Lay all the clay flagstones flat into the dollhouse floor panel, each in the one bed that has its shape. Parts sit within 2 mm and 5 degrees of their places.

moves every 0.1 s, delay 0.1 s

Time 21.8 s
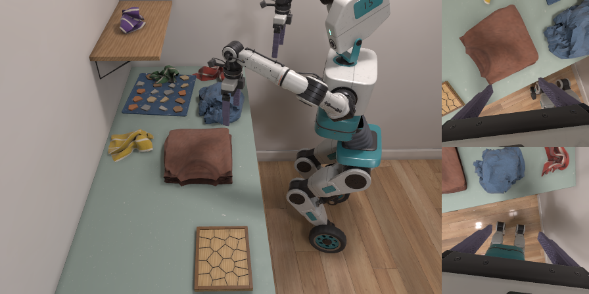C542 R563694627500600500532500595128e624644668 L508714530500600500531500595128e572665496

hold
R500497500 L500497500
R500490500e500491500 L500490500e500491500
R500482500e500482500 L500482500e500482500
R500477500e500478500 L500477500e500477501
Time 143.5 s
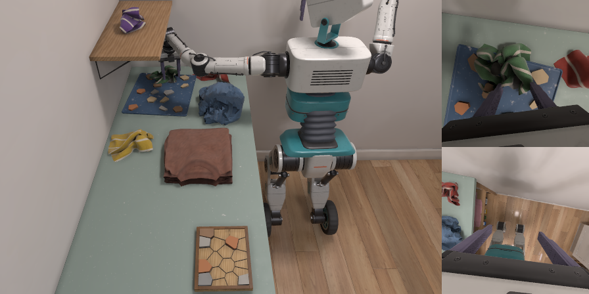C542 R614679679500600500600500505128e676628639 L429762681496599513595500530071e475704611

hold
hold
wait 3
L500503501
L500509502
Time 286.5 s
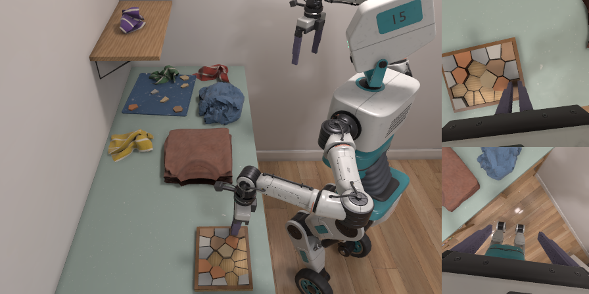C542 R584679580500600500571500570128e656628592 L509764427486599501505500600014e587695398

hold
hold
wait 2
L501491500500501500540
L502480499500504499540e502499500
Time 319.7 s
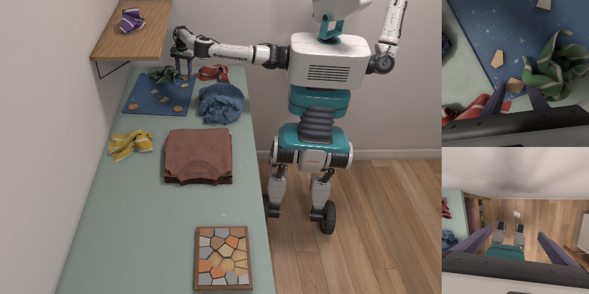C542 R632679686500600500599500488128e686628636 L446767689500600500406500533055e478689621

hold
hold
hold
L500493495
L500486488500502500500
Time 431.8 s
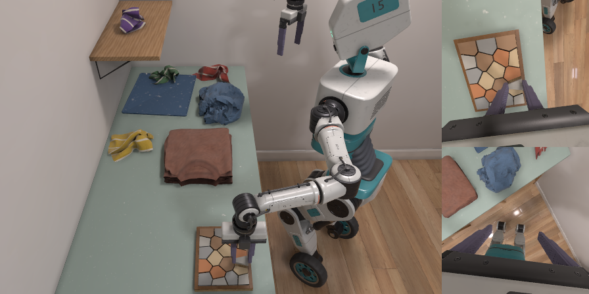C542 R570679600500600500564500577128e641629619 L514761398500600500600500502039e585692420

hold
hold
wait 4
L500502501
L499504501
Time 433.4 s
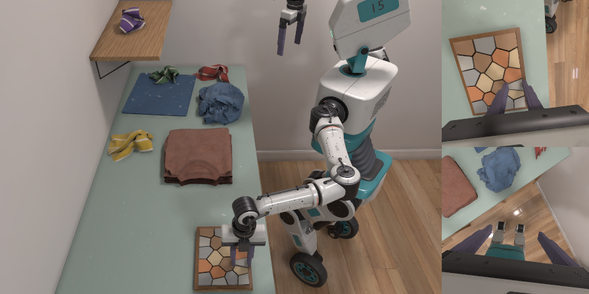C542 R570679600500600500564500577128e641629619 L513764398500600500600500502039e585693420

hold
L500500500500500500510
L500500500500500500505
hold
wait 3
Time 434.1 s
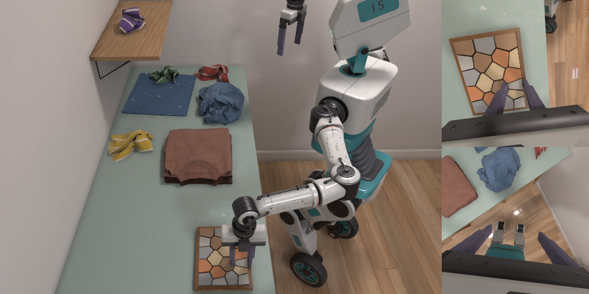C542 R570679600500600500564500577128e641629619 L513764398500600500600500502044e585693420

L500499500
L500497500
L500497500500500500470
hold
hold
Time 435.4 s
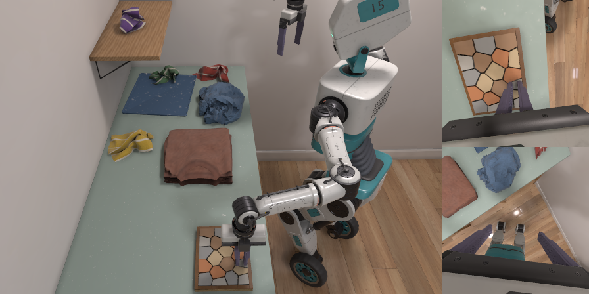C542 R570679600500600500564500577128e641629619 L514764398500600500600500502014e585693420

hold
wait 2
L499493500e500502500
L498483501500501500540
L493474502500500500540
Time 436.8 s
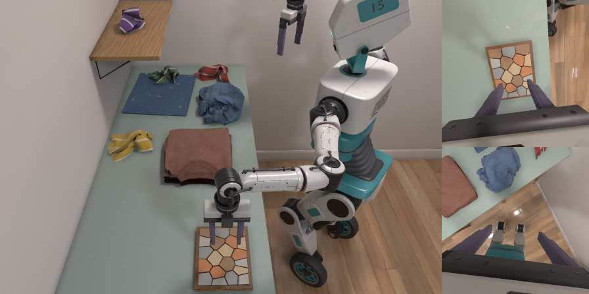C542 R570679600500600500564500577128e641629619 L500740402500600500600500501077e572686423

L499498500500500500534
L500500500
hold
hold
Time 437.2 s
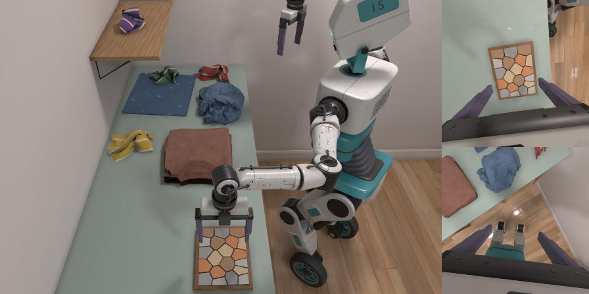C542 R570679600500600500564500577128e641629619 L499738402500600500600500501128e570686423

hold
hold
hold
hold
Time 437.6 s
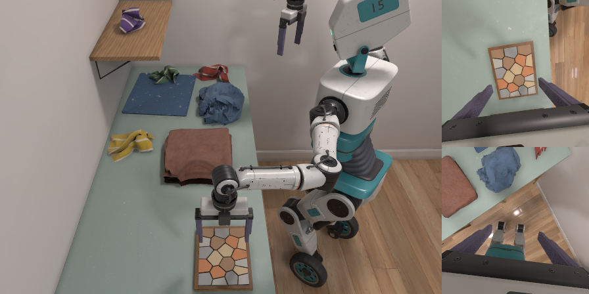C542 R570679600500600500564500577128e641629619 L499738402500600500600500501128e570686423

hold
hold
hold
hold
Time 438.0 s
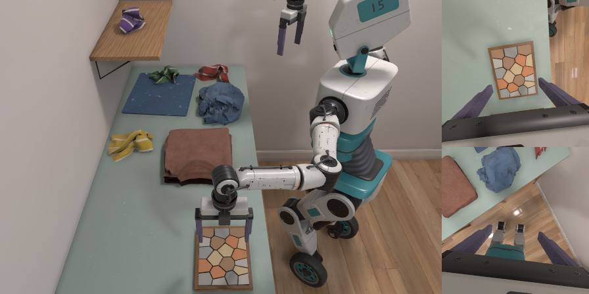C542 R570679600500600500564500577128e641629619 L499738402500600500600500501128e570686423

done
